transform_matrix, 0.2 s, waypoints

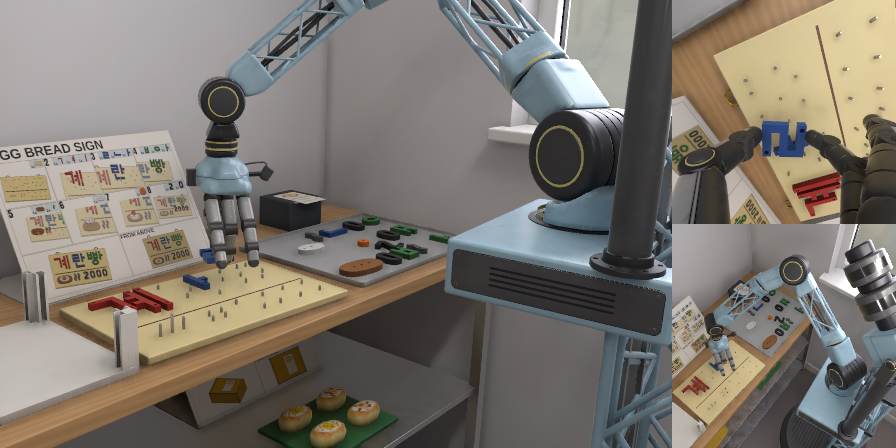R 692 138 84, 0 1 -100, -85 52 0, 56, tips 0 -41 176, 30 108 169, 0 39 178, -30 116 165. Camera -266 1140 490, 55 -80 -25, -82 -58 3
matrix: -0.523 -0.852 0.001 0.692 -0.852 0.523 0.008 0.138 -0.007 0.003 -1.000 0.084; gripper: 0.056; thumb: 0.000 -0.041 0.176; index: 0.030 0.108 0.169; middle: 0.000 0.039 0.178; ring: -0.030 0.116 0.165

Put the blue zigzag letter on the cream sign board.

matrix: -0.294 -0.956 0.001 0.707 -0.956 0.294 0.010 0.194 -0.009 0.002 -1.000 0.080; gripper: 0.042; thumb: 0.000 -0.038 0.175; middle: 0.000 0.034 0.178
